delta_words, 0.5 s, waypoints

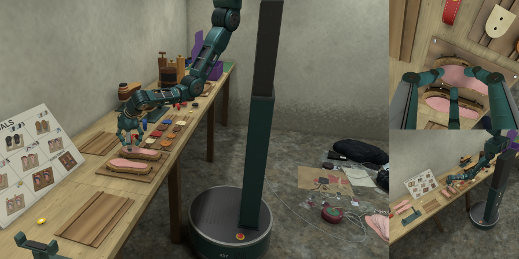R -294 605 1083, -3 100 2, 93 4 -37, 46, tips 0 -31 152, 27 16 152, -27 16 152. Base. Camera 1465, 0 44 90, 100 0 0

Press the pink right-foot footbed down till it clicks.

R right 25 down 1 near 7 tipnear 1 tipright 2 close 22t500511501i490495500m510494500 B500500500
